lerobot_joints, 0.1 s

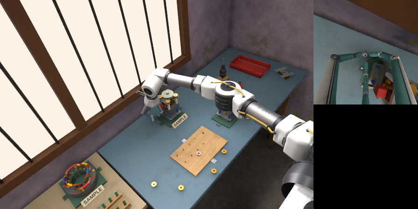R joints 91 16 -90 30 -101 69 -64, 854 -193 69, 33 -9 -94, -17 -98 4, 29, tips 0 -20 200, 18 11 200, -18 10 199. Torso joints 312. Base. Camera 60 319 1004, 60 -42 -68, -68 -72 -15
{"j1.pos": 90.6, "j2.pos": 16.3, "j3.pos": -90.3, "j4.pos": 30.0, "j5.pos": -101.1, "j6.pos": 69.3, "j7.pos": -64.4, "grip.pos": 16, "thumb_x.pos": 0.0, "thumb_y.pos": -20.5, "thumb_z.pos": 199.7, "index_x.pos": 18.1, "index_y.pos": 10.5, "index_z.pos": 199.6, "middle_x.pos": -17.9, "middle_y.pos": 10.4, "middle_z.pos": 199.5, "t1.pos": 312.2, "forward.pos": 0.0, "left.pos": 0.0, "turn_left.pos": 0.0}

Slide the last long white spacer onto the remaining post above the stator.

{"j1.pos": 90.1, "j2.pos": 16.3, "j3.pos": -90.4, "j4.pos": 30.0, "j5.pos": -101.3, "j6.pos": 68.7, "j7.pos": -64.3, "grip.pos": 16, "thumb_x.pos": 0.0, "thumb_y.pos": -20.5, "thumb_z.pos": 199.6, "index_x.pos": 18.2, "index_y.pos": 11.0, "index_z.pos": 199.4, "middle_x.pos": -18.5, "middle_y.pos": 10.8, "middle_z.pos": 199.6, "t1.pos": 312.2, "forward.pos": 0.0, "left.pos": 0.2, "turn_left.pos": 0.0}
